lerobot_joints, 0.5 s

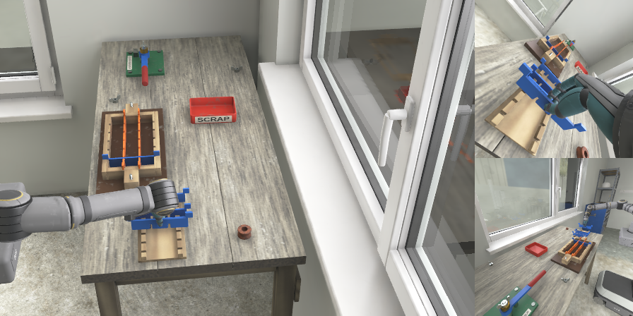R joints 55 77 76 81 -33 66 -81, 518 16 89, 0 8 -100, 1 100 8, 0, tips 13 32 104, 20 45 105, 5 45 106. Torso joints 531. Base. Camera 536 -1157 1151, 12 79 -60, 99 -14 1
{"j1.pos": 55.1, "j2.pos": 77.4, "j3.pos": 75.6, "j4.pos": 80.6, "j5.pos": -32.7, "j6.pos": 66.0, "j7.pos": -80.8, "grip.pos": 0, "thumb_x.pos": 12.8, "thumb_y.pos": 32.4, "thumb_z.pos": 104.1, "index_x.pos": 20.1, "index_y.pos": 45.5, "index_z.pos": 105.1, "middle_x.pos": 5.0, "middle_y.pos": 44.9, "middle_z.pos": 105.7, "t1.pos": 530.8, "forward.pos": 0.0, "left.pos": 0.0, "turn_left.pos": 0.0}

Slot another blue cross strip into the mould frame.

{"j1.pos": 48.7, "j2.pos": 71.0, "j3.pos": 76.7, "j4.pos": 91.3, "j5.pos": -31.4, "j6.pos": 54.9, "j7.pos": -68.3, "grip.pos": 1, "thumb_x.pos": 13.9, "thumb_y.pos": 45.9, "thumb_z.pos": 98.7, "index_x.pos": 18.7, "index_y.pos": 40.0, "index_z.pos": 102.5, "middle_x.pos": 4.6, "middle_y.pos": 37.1, "middle_z.pos": 101.8, "t1.pos": 530.9, "forward.pos": 0.1, "left.pos": 0.0, "turn_left.pos": 0.0}
